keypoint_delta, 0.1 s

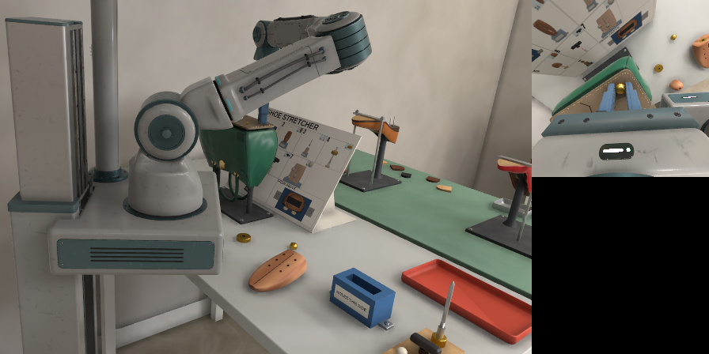R 15 268 1288, 1 100 0, 17 0 -99, 19. Base. Camera 555, 3 32 95, 100 -9 0

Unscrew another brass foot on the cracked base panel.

R500501501474501504523500495 B500500500
